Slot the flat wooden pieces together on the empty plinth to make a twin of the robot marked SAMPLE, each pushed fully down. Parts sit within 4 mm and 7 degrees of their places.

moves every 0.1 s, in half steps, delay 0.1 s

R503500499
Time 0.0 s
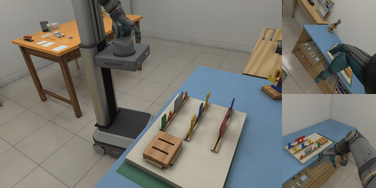C534 R483579494500600500594500465081t513490603i518589604m503590605e454523578

B501497499
B503490496
B506479492
B509468489
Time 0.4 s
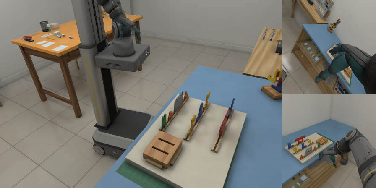C534 R482579492500600499593500464081t513490603i518589604m503590605e454523576

B512459486
B515451482
B516444479
B517439478
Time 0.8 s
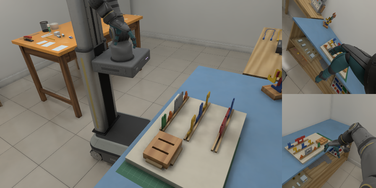C534 R477579471500600500592500460081t513490603i518589604m503590605e453523559

B518436477
B519434476
R501500498 B519434476
B518437477
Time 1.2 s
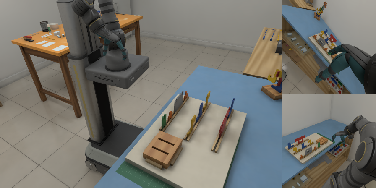C534 R468579441500600500589500454081t513490603i518589604m503590605e450523531

B517441478
B515446480
B514453483
B511462487
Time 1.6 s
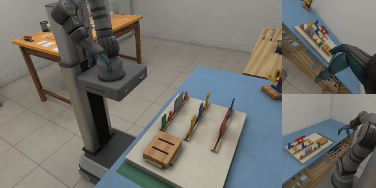C534 R457579415500600500585500448081t513490603i518589604m503590605e445523505

B508472490
B505482493
hold
hold
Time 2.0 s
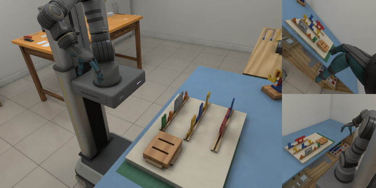C534 R452579403500600500584500446081t513490603i518589604m503590605e442523492

hold
hold
hold
hold
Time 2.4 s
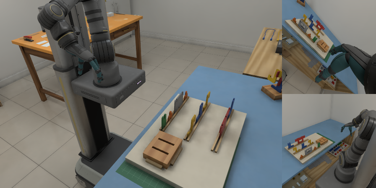C534 R452579404500600500584500446081t513490603i518589604m503590605e442523492

hold
R502504498
R502518498e500518500
R500536498e500536500
R500550498e500552500
R500554498e500558500
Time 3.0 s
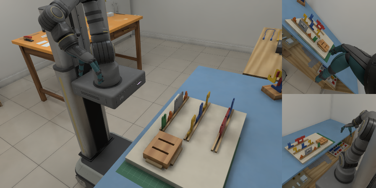C534 R452581404500600500584500446081t513490603i518589604m503590605e442525492

R502546498e500550500
R502530498
hold
hold
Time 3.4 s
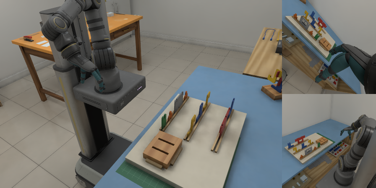C534 R452588404500600500584500446081t513490603i518589604m503590605e442533492

hold
hold
hold
Ri499500500m500494500
Ri497500500m500472495
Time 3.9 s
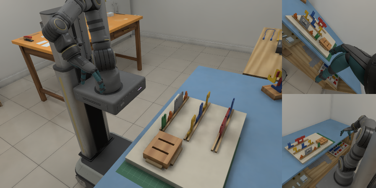C534 R452589404500600500584500446081t513490603i518589604m503589605e442533492

Ri496500500m501453477
Ri496500500m502458464
Rm503477467
hold
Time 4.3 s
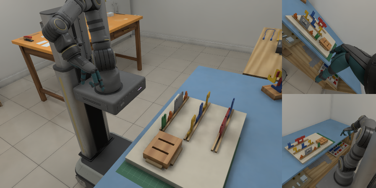C534 R452589404500600500584500446062t513490603i513589604m505540577e442533492

Rm500498493
Rm500499495
R504500499t500502501i500493502
R524502500t500508501i500488501m500500498
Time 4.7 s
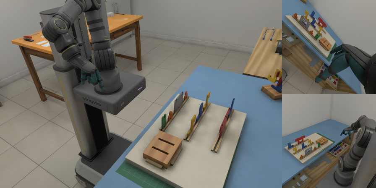C534 R452589404500600500584500446061t513489603i513589604m505536564e442533492

R551506500t500512501i500485501
R589512502t500512501i500489500
R619518503i500489500
R639522506t500505499i500488500
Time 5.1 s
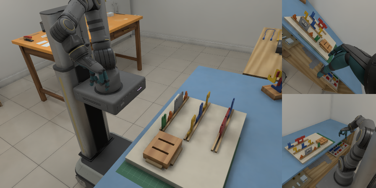C534 R461590404500600500584500446040t513502606i513572605m505536563e442534493

R649524506t500503498i500489500
R651526506t500507499i500495500
R653526506t500509500i500496500
R655526507t500511500
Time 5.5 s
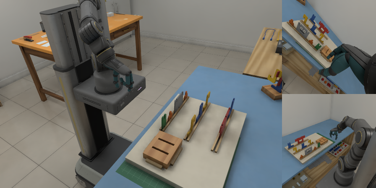C534 R483594405499600500584500446028t513509605i513561606m505536563e442533492

R655524507t500502500i500495499
R655524507t501512498i502486496m500500498
R655524507t500503500i500501500m500500499
R655526507i500502501
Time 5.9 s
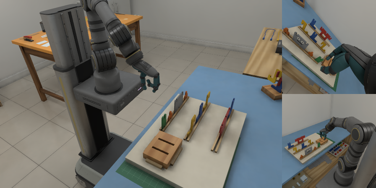C534 R507598406499600500584501446013t513519604i514551604m505536562e446531485

R655524507t499500501i499507502m500500501
R655526507
R653528506
R645532505
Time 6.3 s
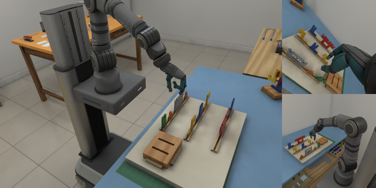C534 R530602408499600500584501446015t513520605i513558606m505536562e454530474

R629536505
R601538504
R573540502
R542530501
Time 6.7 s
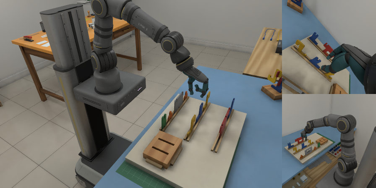C534 R550607409499600500584501446015t513520605i513558606m505536562e464533462

R520518499
hold
hold
hold
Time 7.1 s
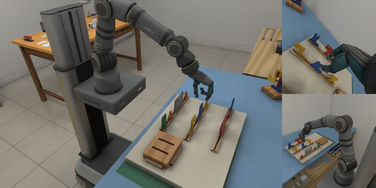C534 R553610409500600500584500446015t513520605i513558606m505536562e468534458

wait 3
R499498496
hold
hold
R500500498
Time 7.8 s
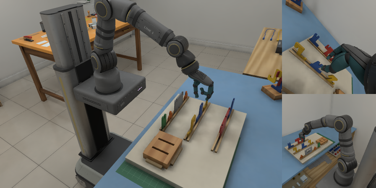C534 R553610409500600500584500446015t513520605i513558606m505536562e468534458

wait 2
R500516498t500507500i500494500
R503532496
R503554496t500507500i500494500
R502566498t500506500i500493500
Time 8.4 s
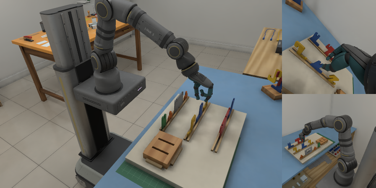C534 R554613408500600500584500446007t513525605i513554606m505536562e468535458

R500562500t500506500i500494500
R498550500t500506500i501493500
R498530500t500507499i501493499
Rt500503499i501496499
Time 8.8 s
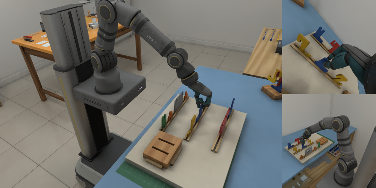C534 R554622408500600500584500446000t513532605i513547606m505536562e471536455

Rt500507497i501493497m500500498
Rt501508497i501492497m500500497
Rt501509497i501492497
Rm500500497
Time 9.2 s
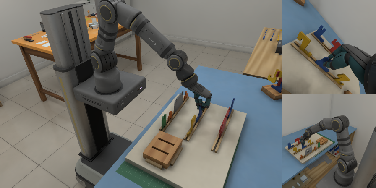C534 R554623408500600500584500446000t513533605i514546606m505537560e472537455

R500498498
R500492498
R500480498m500500497
R500468500
R500456500
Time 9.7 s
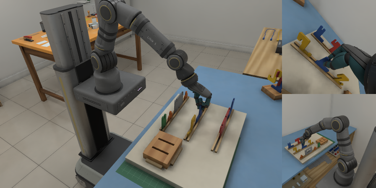C534 R554622408500600500584500446000t513533605i514546606m505537557e472537455

R500452500
R500462500m500501499
hold
hold
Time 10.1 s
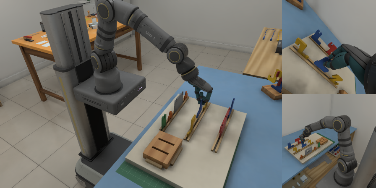C534 R554616408500600500584500446000t513533605i514546606m505537555e469535457

hold
hold
R499478496500504500500
R497454493500510500500
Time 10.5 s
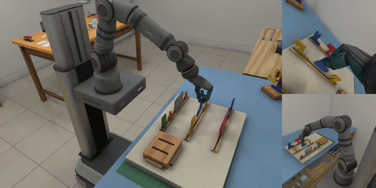C534 R554615408500600500584500446000t513533605i514546606m505538555e469535457

R492430489500522502500
R483418481499536504500
R475422470497544504500
R466434460497550504500
